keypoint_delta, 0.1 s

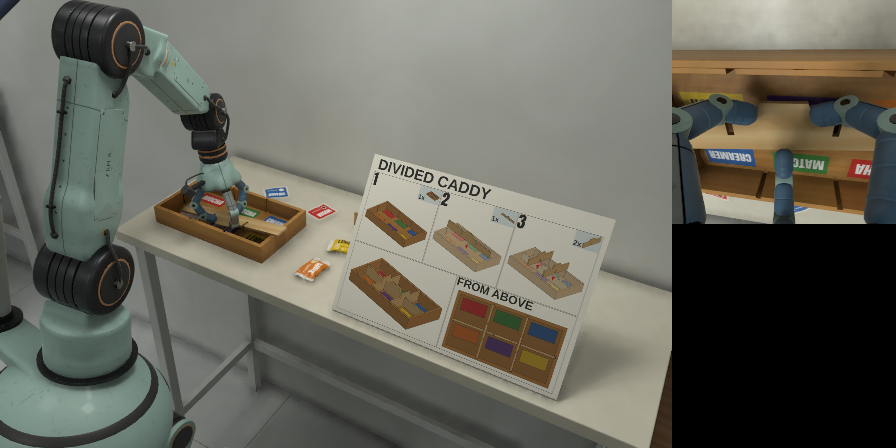R -231 768 1172, 13 99 -7, -45 12 88, 48, tips 0 -33 134, 28 16 133, -27 16 133. Base. Camera 1647, 0 55 83, 100 -1 0

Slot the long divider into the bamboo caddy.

R500492500493502513507498487t500503500i496497498m503498499 B500500500
